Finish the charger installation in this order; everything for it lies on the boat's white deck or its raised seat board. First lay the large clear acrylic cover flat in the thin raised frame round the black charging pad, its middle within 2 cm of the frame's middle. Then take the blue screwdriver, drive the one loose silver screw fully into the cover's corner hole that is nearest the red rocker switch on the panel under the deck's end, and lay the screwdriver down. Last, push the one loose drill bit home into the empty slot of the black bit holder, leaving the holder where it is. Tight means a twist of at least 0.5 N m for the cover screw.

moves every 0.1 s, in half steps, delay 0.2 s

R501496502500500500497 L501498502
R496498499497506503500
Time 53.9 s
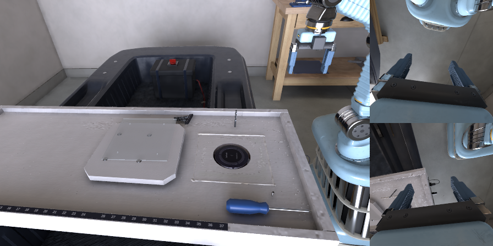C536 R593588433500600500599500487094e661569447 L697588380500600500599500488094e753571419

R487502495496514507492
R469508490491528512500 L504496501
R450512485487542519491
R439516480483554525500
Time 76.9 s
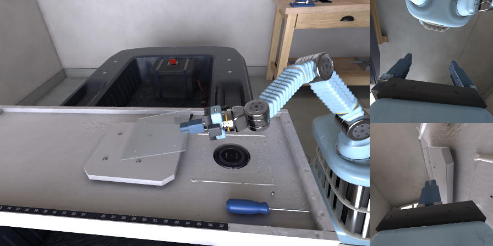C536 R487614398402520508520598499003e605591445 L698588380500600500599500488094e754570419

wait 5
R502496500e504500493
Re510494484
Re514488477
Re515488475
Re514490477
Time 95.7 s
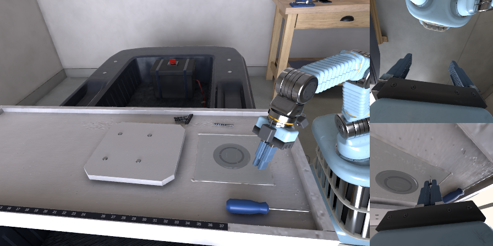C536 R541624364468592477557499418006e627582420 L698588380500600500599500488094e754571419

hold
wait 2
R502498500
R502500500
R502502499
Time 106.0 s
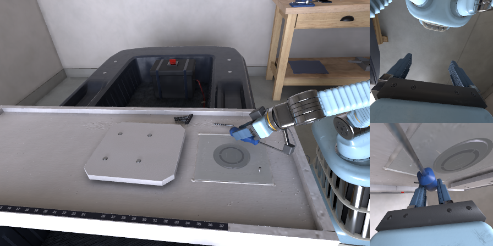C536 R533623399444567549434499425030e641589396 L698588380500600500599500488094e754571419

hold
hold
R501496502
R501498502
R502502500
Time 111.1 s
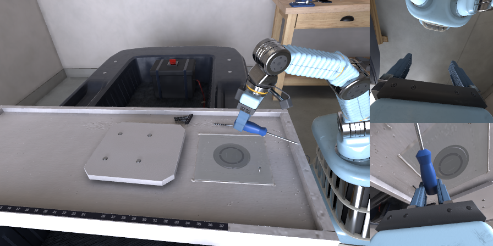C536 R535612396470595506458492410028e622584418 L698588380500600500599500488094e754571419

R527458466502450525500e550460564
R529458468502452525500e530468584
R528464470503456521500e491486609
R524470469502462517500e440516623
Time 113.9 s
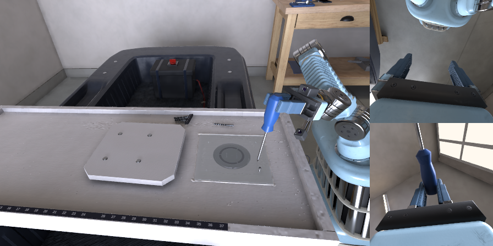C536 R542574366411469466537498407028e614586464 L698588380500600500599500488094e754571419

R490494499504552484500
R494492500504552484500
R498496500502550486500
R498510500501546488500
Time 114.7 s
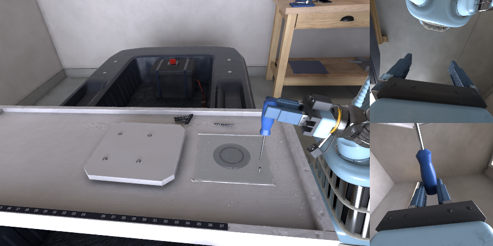C536 R539577365405483525474500403028e646578412 L698588380500600500599500488094e753571419

hold
hold
hold
hold
hold
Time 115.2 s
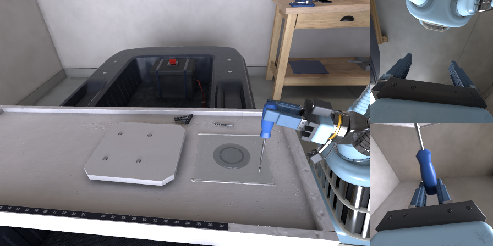C536 R539578365406484529471500404028e646579410 L698588380500600500599500488094e753571419

hold
R502486500500496502500
R502476500500490502500
R502464500500480500500
R500454500500472500500
R500450498500464500500
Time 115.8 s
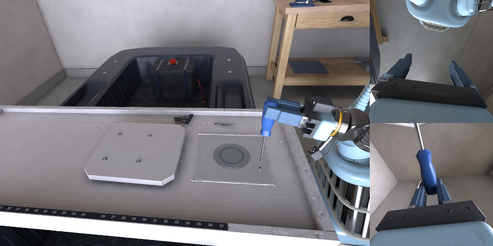C536 R539574365404484522477500403028e645577415 L698588380500600500599500488094e753571419

R500454498500460502500
R502458499500456502500
R501464496500454500500
R501468496500456500500
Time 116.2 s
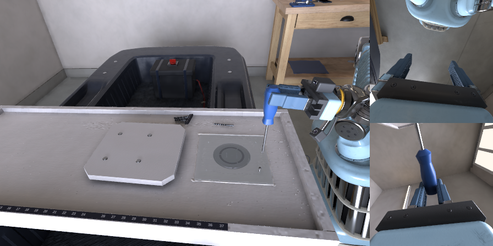C536 R539565364401484496504500400028e635574438 L698588380500600500599500488094e753571419

R500466498500460502500
R504468501499470504500
R505476503499480504500
R506486501500490502500
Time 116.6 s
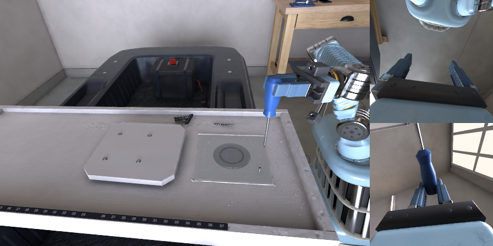C536 R539560363406484469531500405028e615584457 L698588380500600500599500488094e754571419

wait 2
R501496502
hold
Re513490497
Re532478496
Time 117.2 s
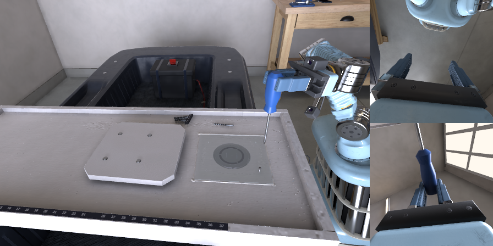C536 R539559363408483465536500407028e613586460 L698588380500600500599500488094e754571419

Re543470492
Re542472490
Re538478489
Re534482490
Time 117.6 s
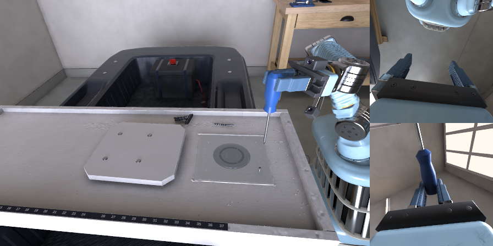C536 R539559363408483465536500407028e620581458 L698588380500600500599500488094e754571419

Re530484489
Re525486490
Re521488491
Re519490490
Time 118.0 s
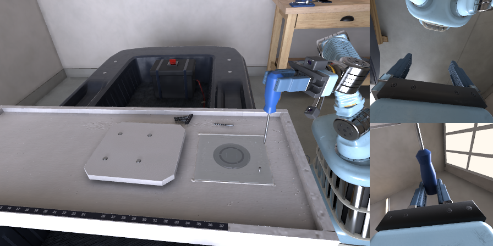C536 R539559363408483465536500407028e626577456 L698588380500600500599500488094e753571419

Re519490490
hold
Re515494491
hold
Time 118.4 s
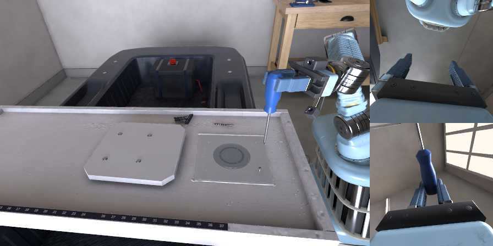C536 R539559363408483465536500407028e630576455 L698588380500600500599500488094e754571419

Re515492489
hold
Re515494491
hold
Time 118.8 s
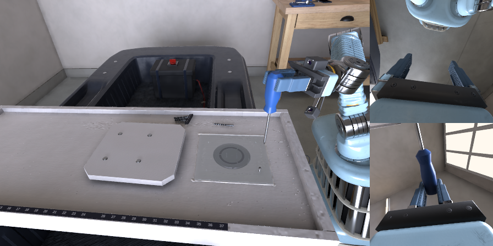C536 R539559363408483465536500407028e632574454 L698588380500600500599500488094e754571419

hold
hold
R502496500500498500500
R510502486502490499500
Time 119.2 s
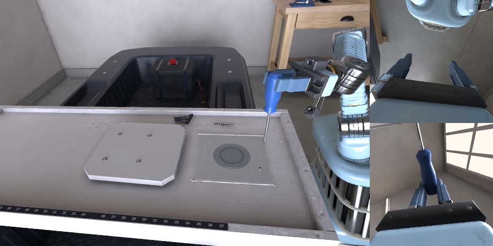C536 R539559363408483465536500407028e634574453 L698588380500600500599500488094e753571419

R519510466507482496500
R531520442510470492500
R541526426513458491500
R555528421513452491500
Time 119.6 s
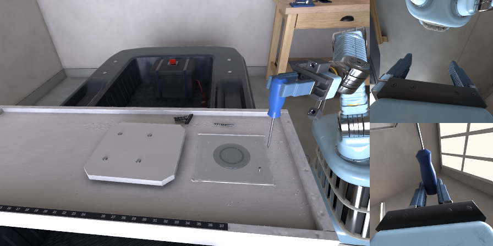C536 R542562356412488454547502412028e634574453 L698588380500600500599500488094e753571419

R563526423513450491500
R572526427513450491500
R574526436513450491500
R567520455510458492500e512494495
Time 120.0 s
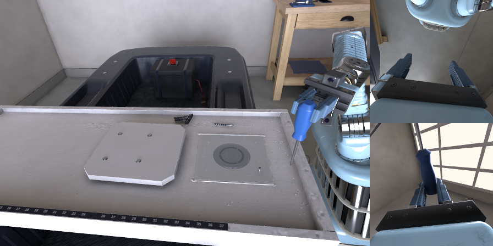C536 R554568341432499426573505432028e634574453 L698588380500600500599500488094e753571419

R555510471505468495500e521490489
R547508479505474495500e524492486
R547510477505474495500e516494487
R564518475508466494500e508496492
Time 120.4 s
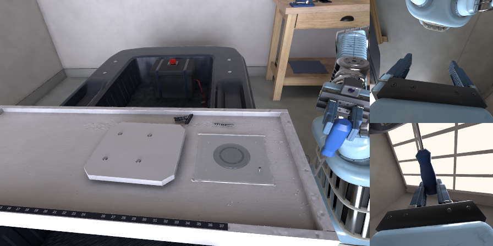C536 R566572333453506412588505453028e637573452 L698588380500600500599500488094e753571419

R583522474510458492500
R580520479510460492500
R562512485508468494500
R535506492503482497500
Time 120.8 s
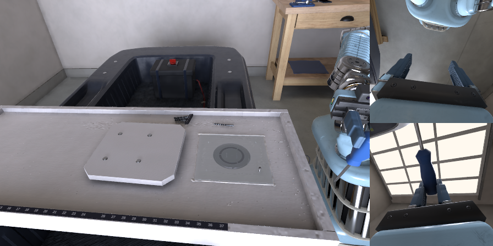C536 R580576328477513404597503477028e639572451 L698588380500600500599500488094e753571419

hold
hold
R501494502500500500500
hold
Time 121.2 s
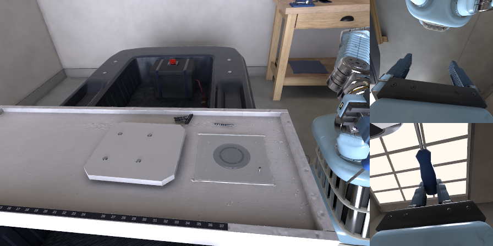C536 R584578326485515402599501485028e638572450 L698588380500600500599500488094e753571419

hold
R502482500493500502500
R502466500486500507500
R504440501475500510500
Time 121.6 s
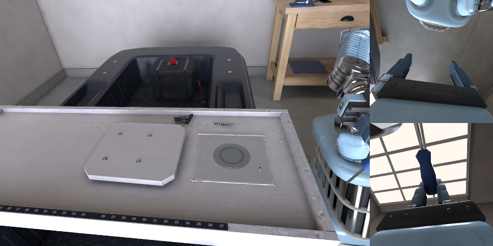C536 R584577326485514402599501485028e638572450 L698588380500600500599500488094e753571419

R501420502464502513500
R489410510459508516500
R474412520459516516500
R459416531461524515500
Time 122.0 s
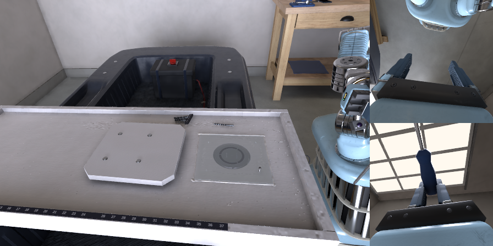C536 R584563327483491402598506482028e637573452 L698588380500600500599500488094e753571419

R449422539464532513500
R443434545468538511500
R440450551474540506500
R437478554485542500500
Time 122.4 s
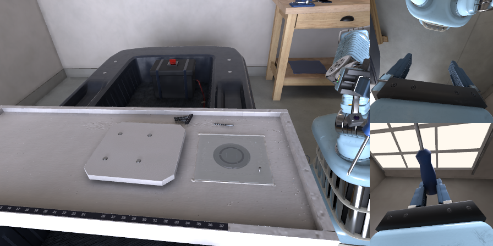C536 R574549333466466412592508461028e638572452 L698588380500600500599500488094e753571419

R434506557496544493500
R433528559503546486500
R433540561506548483500
R432546563509548482500
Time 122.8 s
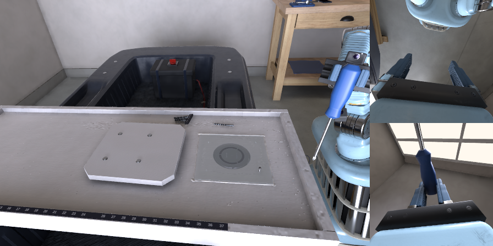C536 R560549344441463429576503435028e642571452 L698588380500600500599500488094e753571419

R434544564509548482500e520494478
R437544560508546484500e511496474
R442544558508546484500e494502476
R455542546505548487500e472508479
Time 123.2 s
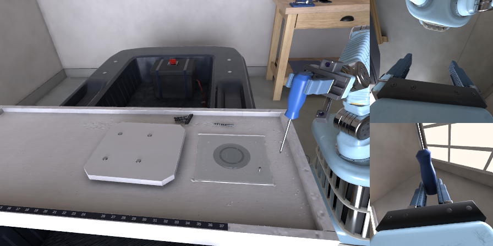C536 R546558356417475451551499414028e645570448 L698588380500600500599500488094e754571419

R471536534504550491500
R484534521501552496500
R495532511500552498500
R502530507498550500500
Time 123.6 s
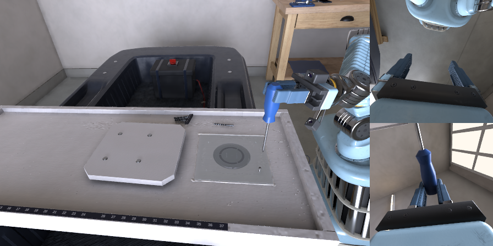C536 R539567364403483481519500402028e636573444 L698588380500600500599500488094e753571419

R504528507498548500500
R505526505500544502500
R505524503500540502500
R506518501499530504500
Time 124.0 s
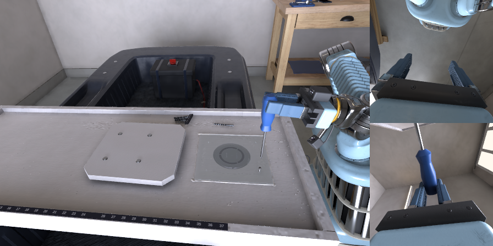C536 R539574365402485514486500401028e615584435 L698588380500600500599500488094e754571419

R504510499499520504500
R504502501
hold
R503494503500500500500
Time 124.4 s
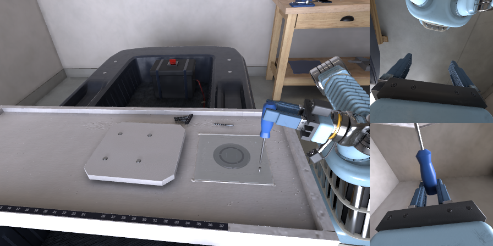C536 R539578365406484529471500404028e610590426 L698588380500600500599500488094e754571419

R502494500
hold
hold
hold
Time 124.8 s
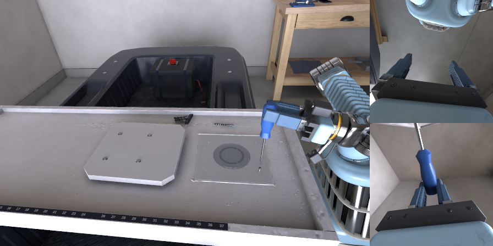C536 R539578365406484529470500404028e610590426 L698588380500600500599500488094e754571419

hold
Re507494498
Re517488496
Re524484494
Re524484494
Re522484493
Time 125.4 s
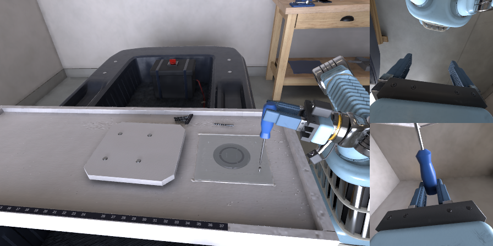C536 R539578365406484529471500404028e613588426 L698588380500600500599500488094e754571419

Re520488493
hold
hold
hold
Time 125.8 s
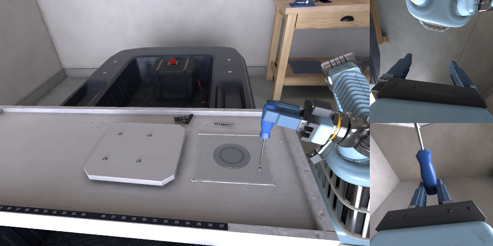C536 R539578365406484529470500404028e617586425 L698588380500600500599500488094e754571419

R503500503
R505504505
R505506505
R505506505
hold
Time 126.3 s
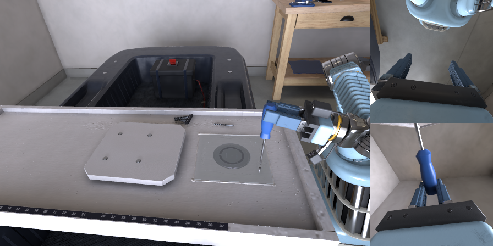C536 R539579365406484529471500404028e617585425 L698588380500600500599500488094e754571419

hold
hold
hold
hold
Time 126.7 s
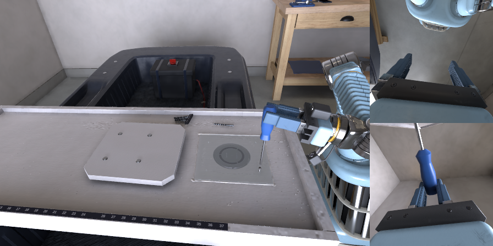C536 R540580366406484529471500404028e617585426 L698588380500600500599500488094e754571419

R501498502
R501500502
R501500502
R504500501
R504500501
R502500500
